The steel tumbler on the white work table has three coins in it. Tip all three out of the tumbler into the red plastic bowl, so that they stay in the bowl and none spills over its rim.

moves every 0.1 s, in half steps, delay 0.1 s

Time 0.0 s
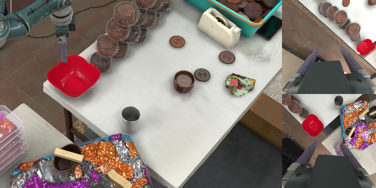C555 R455798502500600500509500400080e415735464 L492792652500600500509500400080e437734662

hold
R512512497500500493500
R533528493502500480500
R556548488503502467500
R575560483503502456500
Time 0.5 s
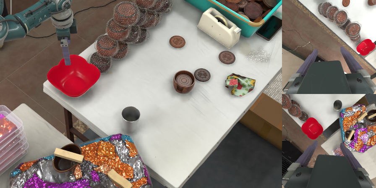C555 R461803501511599501509500400080e412737464 L492792652500600500509500400080e437734662

R582564481503502448500
R583562478503502446500
R580554477503502446500
R580548477503502446500
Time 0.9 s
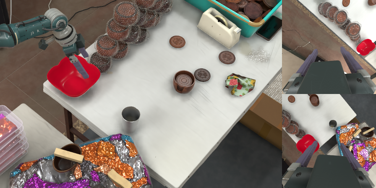C555 R479816496548588503507500400080e403747469 L492792652500600500509500400080e437734662

R579542478503502446500
R581536482503504446500
R572526487503502453500
R561516492501502461500
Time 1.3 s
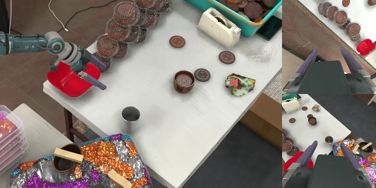C555 R492822493572570504506500400080e400758479 L492792652500600500509500400080e437734662

R539508494500502474500
R519502500
R506500498500500496500
hold
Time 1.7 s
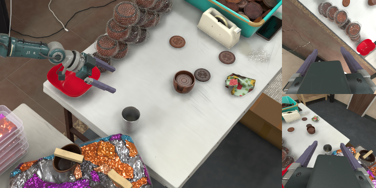C555 R497823492579561504505500400080e400762483 L492792652500600500509500400080e437734662

R500500500
hold
R500506500e500506500 L500506500e500506500
R500518500e500516500 L500516500e500516500
R500530500e500530500 L500530500e500530500
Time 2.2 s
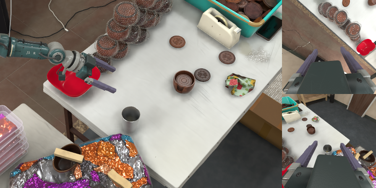C555 R497824492579561504505500400080e400763483 L492793652500600500509500400080e437736662

R500540500e500540500 L500540500e500540500
R500550500e501546502 L500550500e500548500
R500556500e502550503 L500556500e499550498
R500554500e502550503 L500556500e499550498
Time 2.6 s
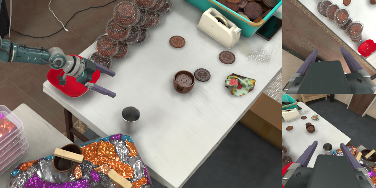C555 R497833492579561504505500400080e401772484 L492802652500600500509500400080e437744662

R500548500e501546502 L500550500e500548500
R500546500e500546500 L500546500e500546500
R500546500e500546500 L500546500e500546500
R500544500e499544498 L500544500e500544500
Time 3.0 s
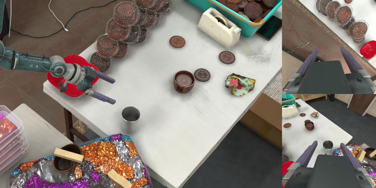C555 R497842492579561504505500400080e401781484 L492812652500600500509500400080e437754662

R500546500e500544500 L500546500e500544500
R500544500e500544500 L500542500e500544500
R500544500e500544500 L500544500e500544500
R500542500e499544498 L500542500e500544500
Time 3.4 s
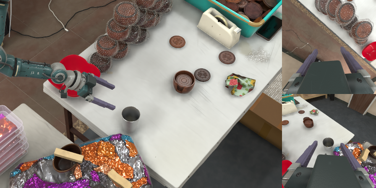C555 R497851492579561504505500400080e401790484 L492820652500600500509500400080e437762662

R500544500e499544498 L500544500e500544500
R500542500e499544498 L500542500e500544500
R500544500e500544500 L500544500e500544500
R500544500e500544500 L500544500e500544500
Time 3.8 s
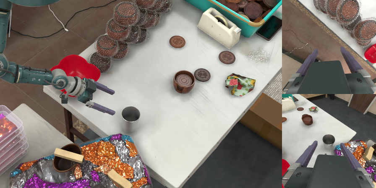C555 R497860492579561504505500400080e401798484 L492829652500600500509500400080e437771662

R500544500e500544500 L500544500e500544500
R500542500e500544500 L500542500e500544500
R499542498e499544498 L500542500e500544500
R500538500e498542497 L500538500e501542502
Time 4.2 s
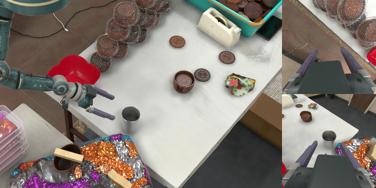C555 R497869492579561504505500400080e401807484 L492839652500600500509500400080e437780662

R500528500e497536495 L500528500e501534502
R500514500e498520497 L500514500e501520502
L500504500
hold
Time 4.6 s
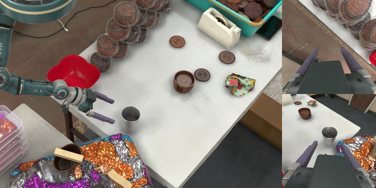C555 R497873492579561504505500400080e400812483 L492842652500600500509500400080e437784663

hold
L500502500
hold
R506506501
R524520501
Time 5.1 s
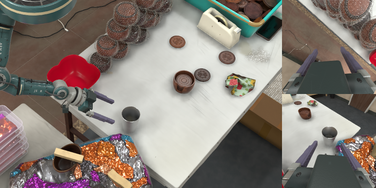C555 R498874492579561504505500400080e401812483 L492842652500600500509500400080e437784662

R547536503
R566550503
R574556505
R571556504
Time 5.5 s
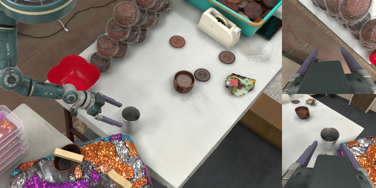C555 R509882493580560504505500400080e414816488 L492842652500600500509500400080e437784662

R564550504
R548538500
R535526499
R518514498
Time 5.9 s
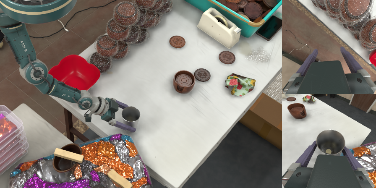C555 R519890494580560504505500400080e431815495 L492842652500600500509500400080e437784662

hold
hold
R497502499501500502460
R499500498500500500460
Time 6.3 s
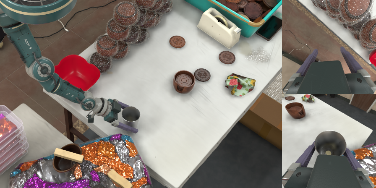C555 R520891494579561504505500400080e434815496 L492842652500600500509500400080e437784662

R499500498500500500460
R500500500500500500460
R500500500500500500460
R500500500500500500490
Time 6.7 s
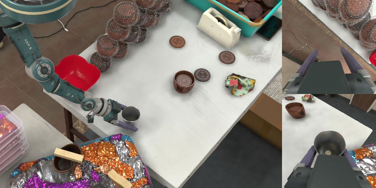C555 R520890493579561504505500400065e434815496 L492842652500600500509500400080e437784662

R500500500500500500490
R500500500500500500490
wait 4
R498476501
R497448502498500501500
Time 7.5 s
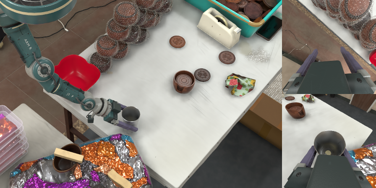C555 R520890494579561504505500400065e432815495 L492842652500600500509500400080e437784662

R494418502494498502500
R490402504490494499500
R488404508486490500500
R487422509484490501500
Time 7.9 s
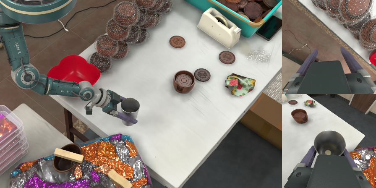C555 R517870494578562502509492401065e420813485 L492842652500600500509500400080e437784662

R491452508488492500500
R496478505494496499500
hold
R501500502
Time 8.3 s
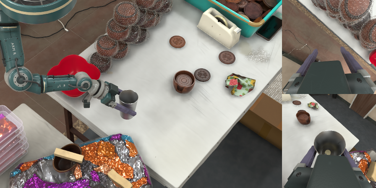C555 R516866495578562502512488401065e418811482 L492842652500600500509500400080e437784662

hold
R497498502497498499500
R487488506487494501500
R474480512476488503500
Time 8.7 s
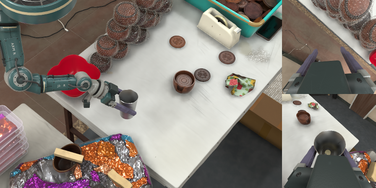C555 R515865496578562501513485402065e417811482 L492842652500600500509500400080e437784662

R461474520465482505500
R447476529458476505500
R436480534457476506500
R428486536456476505500
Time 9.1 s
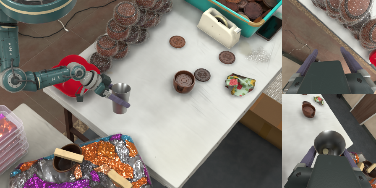C555 R506861500576565495527461412065e412809479 L492842652500600500509500400080e437784662

R423494540456476505500
R418500543456476505500
R418508546457476506500e468506509
R418514546455476507500
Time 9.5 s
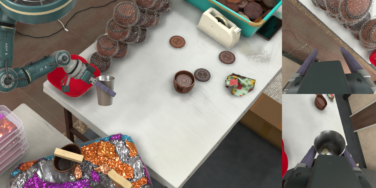C555 R490860508575565488542439433065e404809479 L492842652500600500509500400080e437784662

R419524544454476506500
R420532542456476505500
R422542541456476505500
R431544537458478505500
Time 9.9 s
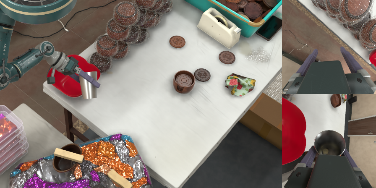C555 R472867517576562480554423466065e397813485 L492842652500600500509500400080e437784662

R446542530465480505500
R465534520474486504500
R482520509485492502500
hold
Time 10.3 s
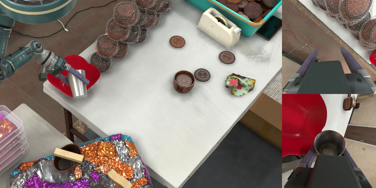C555 R466873521577560477557420483065e394816491 L492842652500600500509500400080e437784662

hold
R500500504491496501500
R502502511481490503500
R504504517472484504500
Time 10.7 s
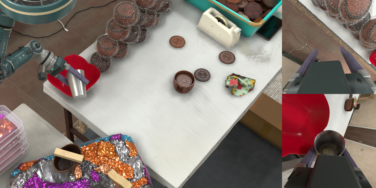C555 R466873522577559475558420490065e394816492 L492842652500600500509500400080e437784662

R505508518467482504500
R503510519464480504500
R504510521464480504500
R503508519463480505500
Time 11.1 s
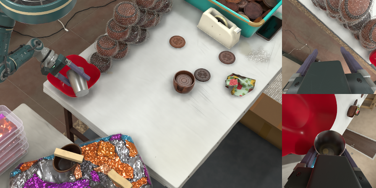C555 R467875526579554472560422519065e396819497 L492842652500600500509500400080e437784662

R503510519464480504500
R503510519464482504500
R500512519464480504500
R500510519463480505500
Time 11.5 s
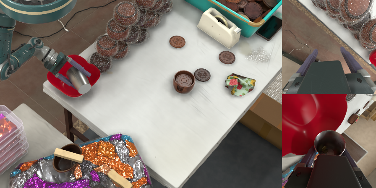C555 R467877530581549470558430542065e398822503 L492842652500600500509500400080e437784662

R499510517463480505500
R500510519465482505500
R500508519465482505500
R499504517464480504500
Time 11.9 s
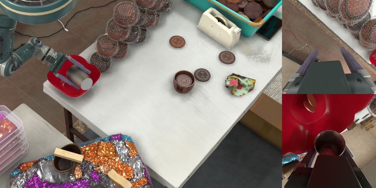C555 R467879533584544469553446565065e400823507 L492842652500600500509500400080e437784662

R500500514464480504500
R499498513467482504500
R499498510472486504500
R500498507478488502500
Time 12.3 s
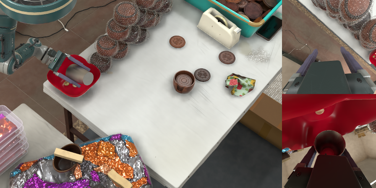C555 R467878536587539470545464582065e401824510 L492842652500600500509500400080e437784662

R499498506484492501500
R499500503491496501500
hold
hold
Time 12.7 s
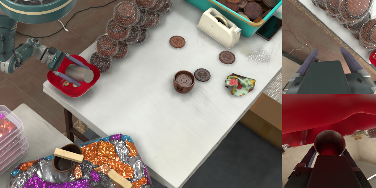C555 R467878536588538470542470586065e401824511 L492842652500600500509500400080e437784662

hold
R505488497511506498500
R509476492524512497500e503496479
R517466482542522495500
R524460475552528493500
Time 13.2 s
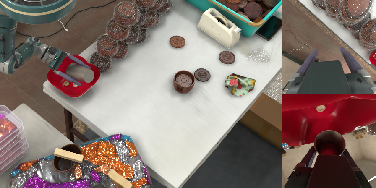C555 R468876535586540470546461580065e402823507 L492842652500600500509500400080e437784662

R534458469560532493500
R538462466561532492500
R543466463561532492500
R547470458561534492500
